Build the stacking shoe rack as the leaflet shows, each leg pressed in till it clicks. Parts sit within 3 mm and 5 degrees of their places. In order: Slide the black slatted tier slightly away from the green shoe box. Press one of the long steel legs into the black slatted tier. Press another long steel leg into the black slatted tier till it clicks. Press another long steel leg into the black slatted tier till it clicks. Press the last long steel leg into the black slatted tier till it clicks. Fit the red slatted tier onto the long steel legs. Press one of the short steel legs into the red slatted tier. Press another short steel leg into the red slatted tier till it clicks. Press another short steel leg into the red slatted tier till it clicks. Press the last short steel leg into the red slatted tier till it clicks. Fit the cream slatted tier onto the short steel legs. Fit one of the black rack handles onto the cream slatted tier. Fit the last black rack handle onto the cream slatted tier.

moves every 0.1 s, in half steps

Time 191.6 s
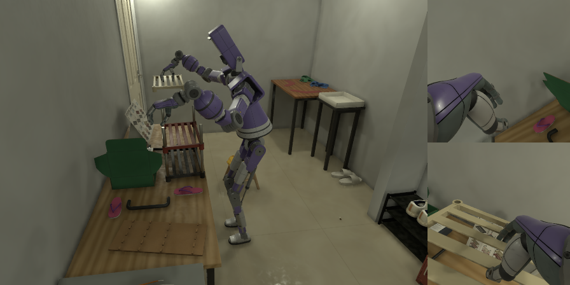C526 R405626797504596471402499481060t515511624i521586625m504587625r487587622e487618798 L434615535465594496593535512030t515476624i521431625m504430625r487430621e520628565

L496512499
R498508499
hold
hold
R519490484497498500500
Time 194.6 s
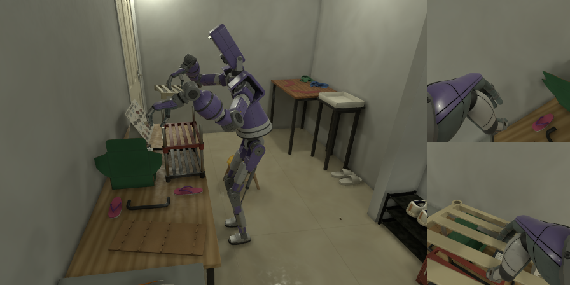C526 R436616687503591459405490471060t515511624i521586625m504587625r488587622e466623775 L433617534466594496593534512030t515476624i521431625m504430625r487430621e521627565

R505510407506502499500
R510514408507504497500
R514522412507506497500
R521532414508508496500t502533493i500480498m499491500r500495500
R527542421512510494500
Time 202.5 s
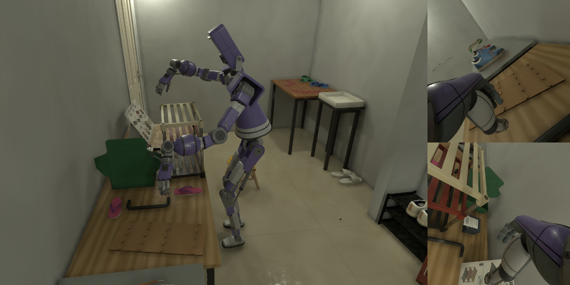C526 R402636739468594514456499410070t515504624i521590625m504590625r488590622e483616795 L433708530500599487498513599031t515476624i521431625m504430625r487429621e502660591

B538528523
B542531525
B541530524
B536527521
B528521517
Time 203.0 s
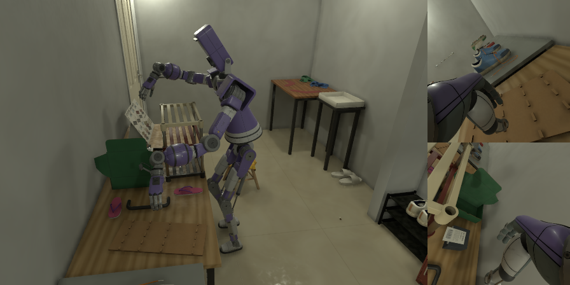C526 R379636708468594512464500407070t515504624i521590625m504590625r488590622e456616771 L427709502501599488489512599031t515476624i521431625m504430625r487429621e492660570

B516512510
hold
hold
hold
hold
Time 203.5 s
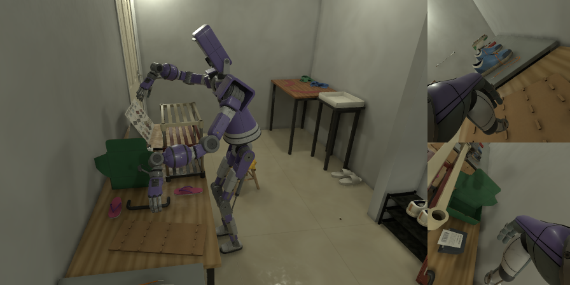C526 R377636705468594512465499406070t515504624i521590625m504590625r488590622e451616766 L428709499501599488488512599031t515476624i521431625m504430625r487429621e490660566

hold
hold
hold
hold
hold
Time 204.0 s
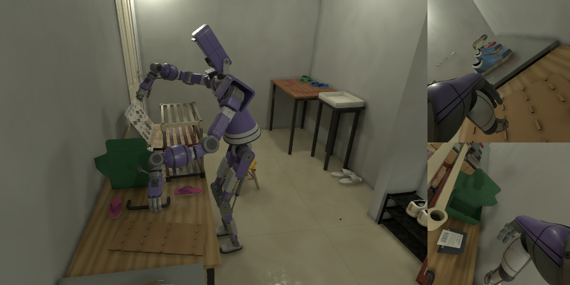C526 R377636704468594512465500406070t515504624i521590625m504590625r488590622e451616766 L427709498501599488488512599031t515476624i521431625m504430625r487429621e490660566

hold
L494504528501498498500
L488508561505496496500
L481516588506494495500
L479520601506494495500
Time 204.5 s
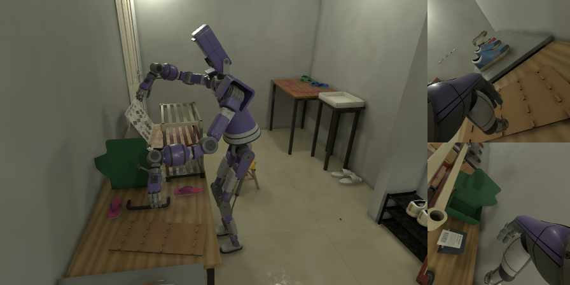C526 R377636704468594512465500406070t515504624i521590625m504590625r488590622e451616766 L425711512504600491485510598031t515476624i521431625m504430625r487429621e489663570

L479526608
L479532611500502500500
L480542606495506504500
L484552594494506505500
L489560559495504504500
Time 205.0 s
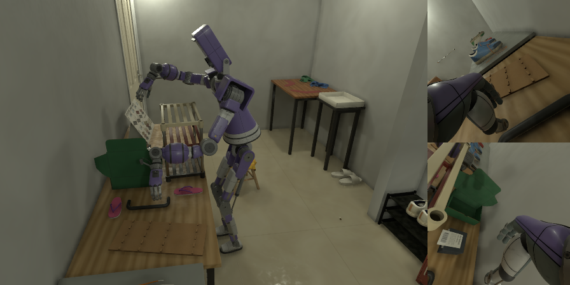C526 R377636704468594512465500406070t515504624i521590625m504590625r488590622e451616766 L420722538502599488488512599031t515476624i521431625m504430625r487429621e490672584

L496558522
L500538503
hold
hold
L500500500
L501504498
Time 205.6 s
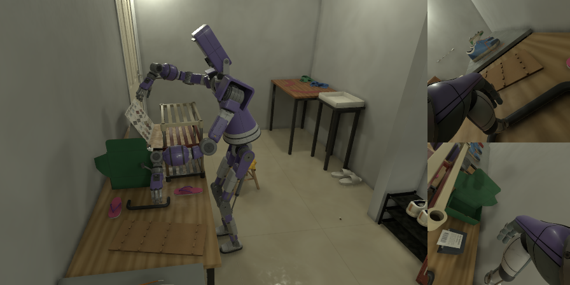C526 R377636704468594512465500406070t515504624i521590625m504590625r488590622e451616766 L419728540502599488488512599031t515476624i521431625m504430625r487429621e489673587

L498514499
L498526499
L500534500
L500538500
L500532500
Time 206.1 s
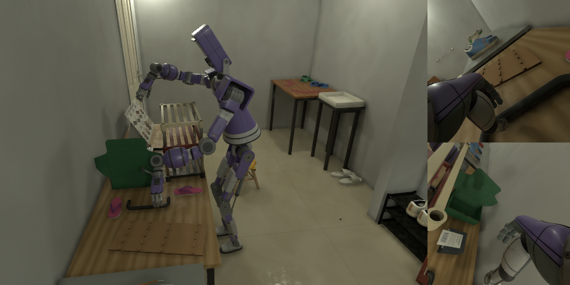C526 R377636704468594512465500406070t515504624i521590625m504590625r488590622e451616766 L419734539502599488488512599031t515476624i521431625m504430625r487429621e487673588

L500524500
hold
L500504500
L500502500500502500500
Lt501500500
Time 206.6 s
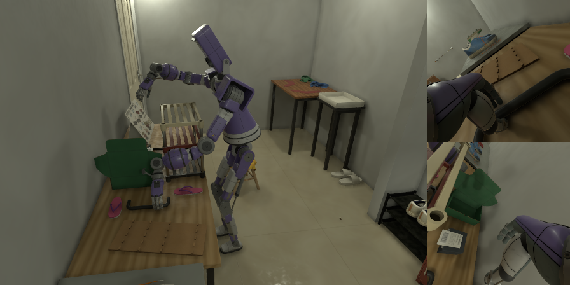C526 R377636704468594512465500406070t515504624i521590625m504590625r488590622e451616766 L419738539502599488488512599030t514476624i521431625m504430625r487429621e486672588

hold
Lt501498500i500502500m500502500r500502500
Lt501496500i500504500m500504500r500504500
Li500504500m500504500
Lt500496500i500504500m500504500r500504500
Lt500497500i500504500m500505500r500504500
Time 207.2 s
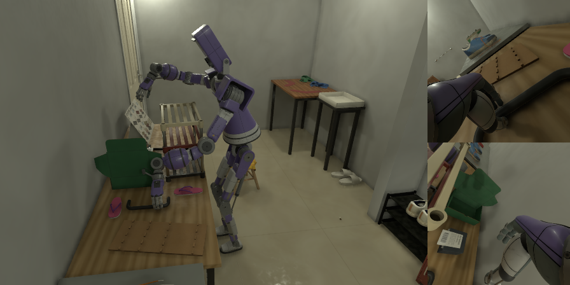C526 R377636704468594512465500406070t515504624i521590625m504590625r488590622e451616766 L419738539502599488489512599022t515473624i521435625m504435625r487434621e487672588

Lt500497500i500504500r500504500
Lt500496500i500504500m500505500r500504500
Lt500501500i500505500m500505500r500504500
Lt500496499i500502499m500501499r500506500
Lt501486496i500506497m501502498
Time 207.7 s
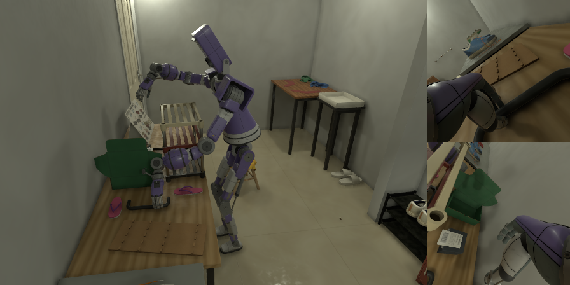C526 R377636704468594512465500406070t515504624i521590625m504590625r488590622e451616766 L419738539502599488489512599017t515472624i521440625m504440625r487440621e487672588

Lt502475492i500510496m501504498
Lt503473490i500513495m501506497r501504499
Li499514495m500507497
Li499515494r501505498
Lt501476491
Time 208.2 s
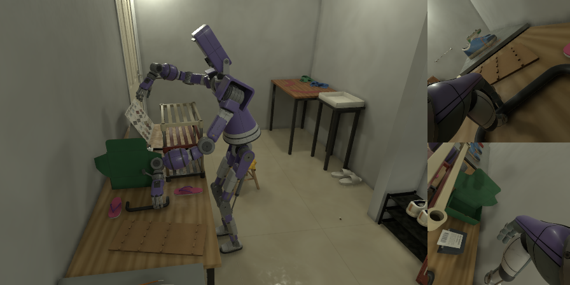C526 R377636704468594512465500406070t515504624i521590625m504590625r488590622e451616766 L419738539502599488489512599014t516468624i521439625m504440625r487442622e486672588

hold
hold
L500472500
L500442500499502504500e527510483
L498424499495510514500
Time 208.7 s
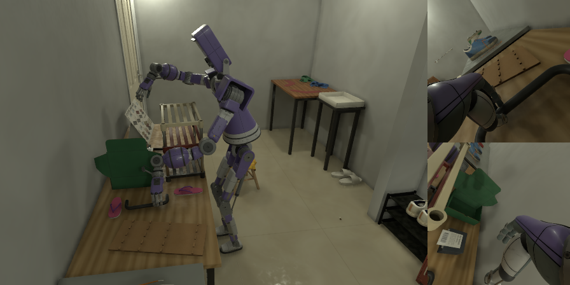C526 R377636704468594512465500406070t515504624i521590625m504590625r488590622e451616766 L419732539500599488489512599014t517469624i521439625m504440624r487443621e489673587

L498426499489520522500
L498428499488524526500
L497434498487524528500t500475491r501503499
L496436499486524529500
L497436498486526529500
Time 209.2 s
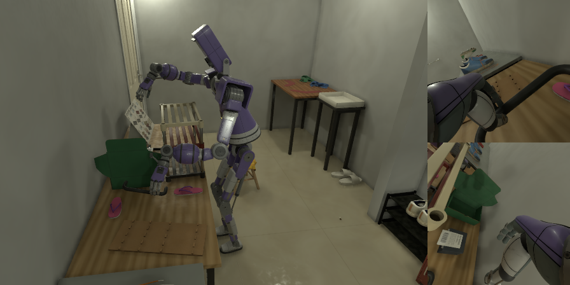C526 R377636704468594512465500406070t515504624i521590625m504590625r488590622e451617766 L418715539478595480504521598014t517469624i521439625m504440624r488442621e507678581

L497436498489526529500e558496468
L495438496489524529500e556492467
L495438496487524528500
L497438498487526528500t499475490i500515495m500506498r500503499
L497436498487526528500
